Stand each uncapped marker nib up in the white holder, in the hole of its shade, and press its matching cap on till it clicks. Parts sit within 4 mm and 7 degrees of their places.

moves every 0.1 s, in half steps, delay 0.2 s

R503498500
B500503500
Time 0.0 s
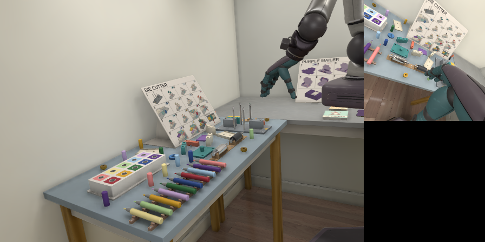C515 R573548487500600500439500579096t515488623i521606624m504606625r487607622l472604602e642434506

B500511500
R500500500 B501522500
B501533500
B501543500
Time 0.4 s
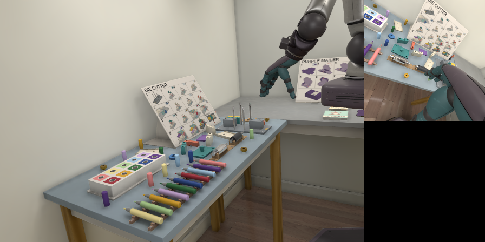C515 R571547486500600500439500579096t515488623i521606624m504606625r487607622l472604602e640434505

B501550500
B501556500
B501561500
B501564500
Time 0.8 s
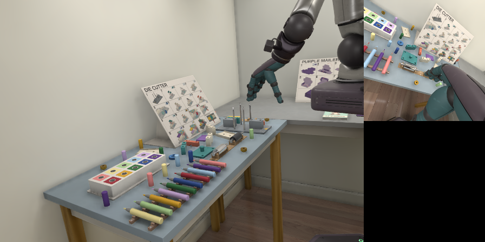C515 R555548474500600500439500579096t515488623i521606624m504606625r487607622l472604602e626434495

B502564500
B502563499
B501559499
B501554500
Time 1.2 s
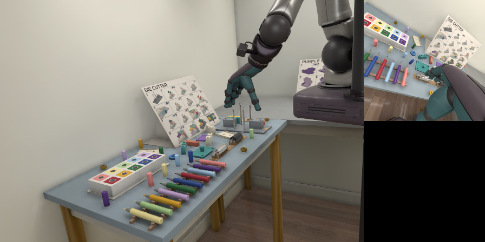C515 R533548458500600500439500579096t515488623i521606624m504606625r487607622l472604602e605434479

B501547500
B501539500
B501530500
B500519500
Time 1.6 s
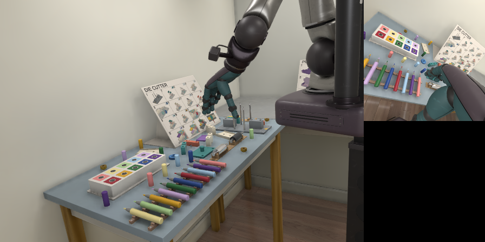C515 R515548445500600500439500579096t515488623i521606624m504606625r487607622l472604602e586434465

B500508500
hold
hold
hold
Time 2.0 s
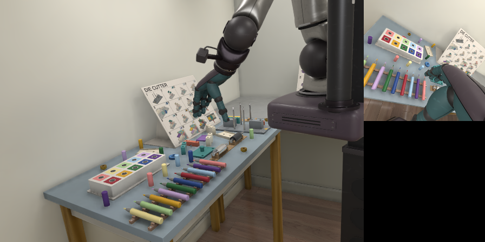C515 R509548441500600500439500579096t515488623i521606624m504606625r487607622l472604602e579434460

hold
hold
hold
hold
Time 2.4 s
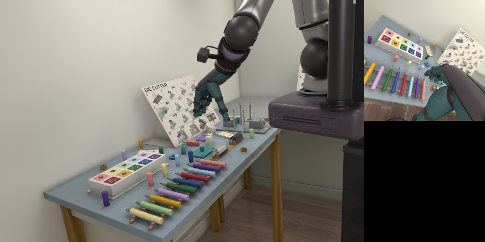C515 R510548441500600500439500579096t515488623i521606624m504606625r487607622l472604602e579434460

hold
Ri499500500m500495500r500499500
Ri497500500m500471496r500482501l500495503
Ri495500500m501446477r501452490l503467506
Ri495500500m502446460r502437461l507440489
Rm502467455r502454449l507441460
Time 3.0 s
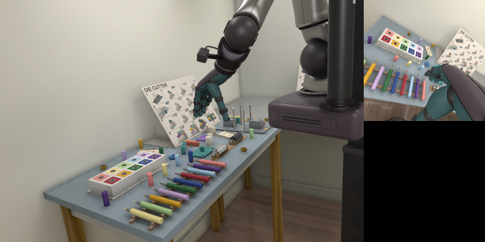C515 R510548441500600500439500579096t515488623i520606624m504598625r487603622l472604603e578434460

Rm501488470r502480458l502468454
Rm500499488r501497482l501493468
Rm500499496l501501491
Rr500501495l501501496
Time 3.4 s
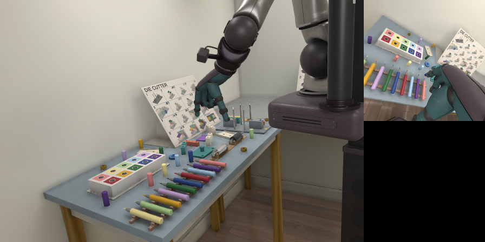C515 R510548441500600500439500579072t515488623i515605624m506544579r490540575l478537572e578434460

Rr500501496
Rr500500498l500500498
Rr500500499l500500499
hold
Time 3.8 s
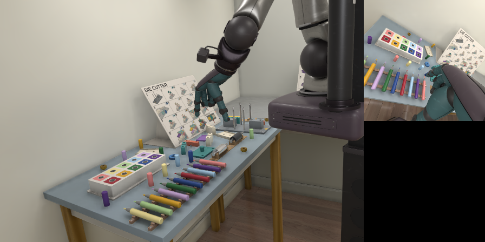C515 R510548441500600500439500579072t515488623i515605624m506543575r490540567l479539561e578434460

Rt500502501i500496501
R497500500500496503500t500512502i500483502
R490504497498488504500t500512501i500483501
R481508494497478507500t500513501i500487501
R471512491495468511500i500489500
R465514488494462512500i500488500
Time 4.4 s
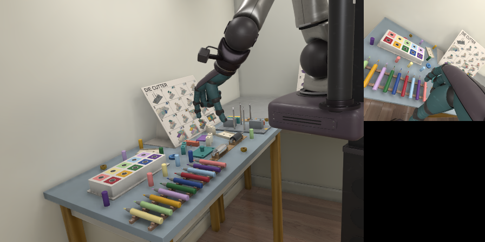C515 R508548440499600499436500577054t515497624i515589625m506543575r490540566l479539560e578434460

R459516488492458513500t500502498
R459518488491456511500t500507499i500488500
R456518487491454511500t500510500i500489500
R455520488489454508500t500511500i500495500
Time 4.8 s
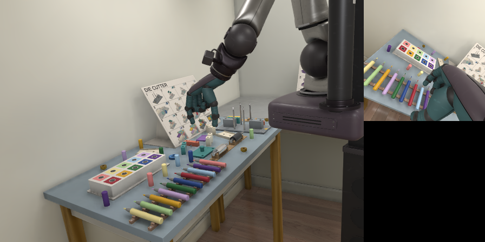C515 R502551438493600495421497561041t515504625i515577625m506543575r490540566l479539560e578434460

R455520488489454505500t500511500i500495500
R454522491487454502500t500510500
R457522492484454499500t500511500
R459526495485454496500t500505499i500493498m500501499
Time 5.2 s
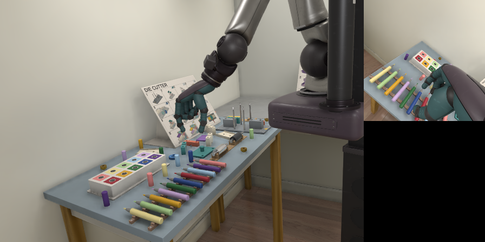C515 R493554436491599487407497537024t515517625i515569626m506543574r490540566l479539560e574435461

R460526496484456494500t500501500i500499500m500501500
R464528498484456492500t500504499i500495499
R466526500484456492500t501514497i502489497m500500498r500500497l500500498
R467526502484456492500t500501500i500501500m500500501r500500499l501500500
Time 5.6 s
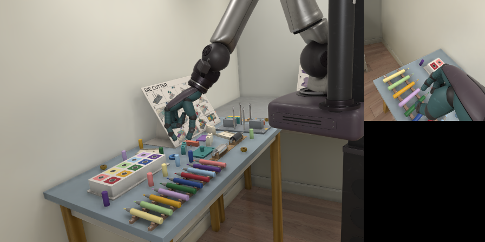C515 R486559434499597477401501512015t515524624i516564625m506544574r490540566l479539560e565438466

R468528503484456492500t499499501i499505501r500500501
R471528504483456493500i498509502m500500501r500500502l500500501
R474530504484456494500r500500501
R476530505484456494500
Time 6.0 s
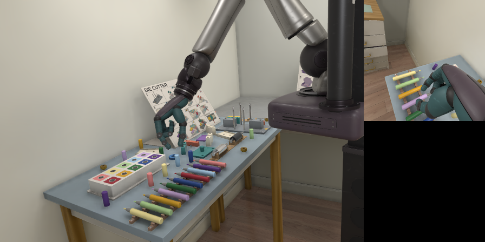C515 R481564434511594469401507485011t515528624i516564625m506544575r490540566l479539559e555445479

R479532505485456496500
R482532506483456497500e445562537
R483532507484454499500e446566534
R484532509483454500500e448568530
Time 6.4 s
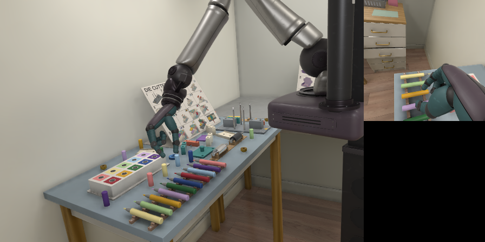C515 R477570435523591465409507459013t515527625i515566625m506544574r490540566l478539560e545455488

R484532509484454502500e449572529
R487536509484456502500
R487540509484456502500
R490560507487462502500
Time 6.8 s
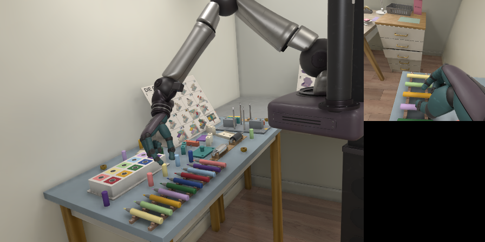C515 R474574436532588464422503438013t515527625i515566625m506544574r490540566l478539560e536466494

R492584506488470501500
R497590502491480501500
R500576500
R503548500
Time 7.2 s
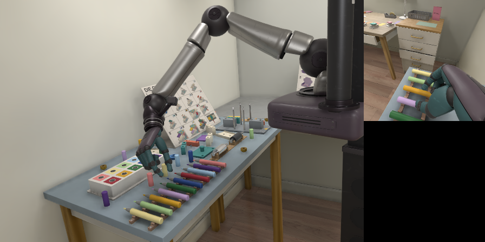C515 R472586438540585465439496421013t515527625i515566625m506544574r490540566l478539560e527481498

hold
R503506500
hold
hold
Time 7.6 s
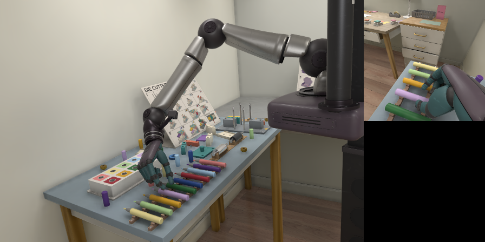C515 R472595438541584465442494419013t515527625i515566625m506544574r490540566l478539560e523491499

hold
hold
R504496499
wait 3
R503514500
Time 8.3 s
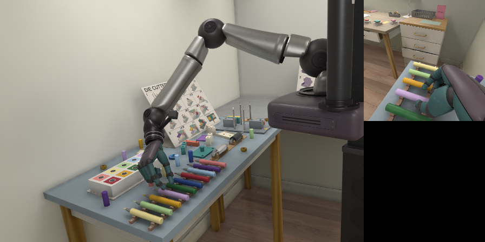C515 R472594438540585465442494419013t515527625i515566625m506544574r490540566l478539560e523491499

R504528499
R504538499
R502534499
R502524499
hold
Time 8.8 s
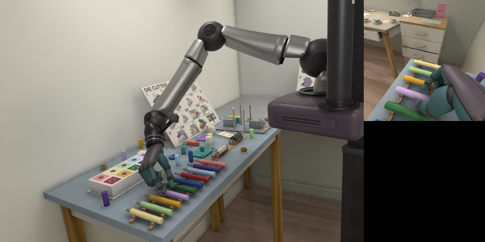C515 R473598438541584465442494419013t515527625i515566625m506544574r490540566l478539560e523494499

hold
hold
R503498500
hold
Rt500507500i500495500
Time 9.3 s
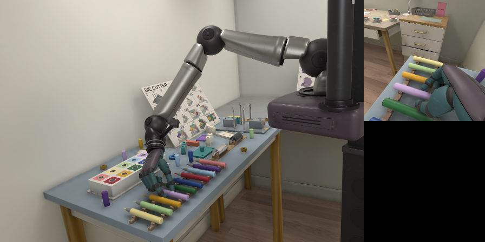C515 R472601438540585465442494419013t515527625i515566625m506544574r490540566l478539560e522496499

hold
Ri500495500
Rt500506500i500495500
Rt500503499i500497499
Rt501507498i501493498m500500498r500500498l501500499
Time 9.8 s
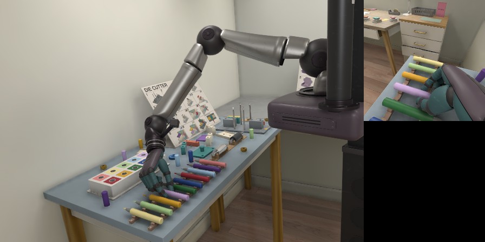C515 R472601438540585465442494419005t515533625i515562626m506544574r490540566l478539560e522496499

Rt501511496i502489496m500500497r500500497l501500497
Rt501512496
R503488500502500503500t501512496i502488496m500500497r500500497
R504468499505500506500m500500497r500500497l501500497
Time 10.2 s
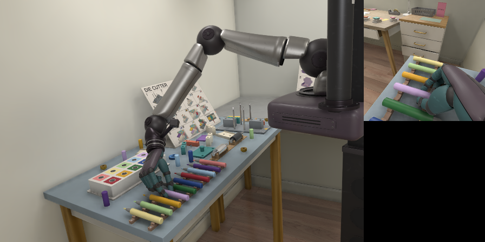C515 R472601438540585465442494419003t515534624i516561625m506544572r490540564l479539558e522496499

R502444506509500513500m500500497
R498428518515498521500m500500497r500500497e531418495
R492428537521498529500m500500497r500500497l500500498e540410498
R490438554523498535500e545418505
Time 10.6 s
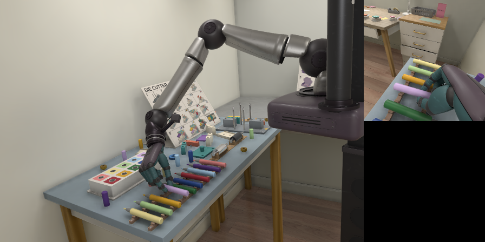C515 R472596438536587468442495419003t515534624i516561625m506544569r490540561l479539555e523491499

R487450564525498539500m500500497r500501497l500500498e548430515
R486456569525498539500e547440518
R484458570525498539500
R485462572525498539500m500501498r499501499l500501499
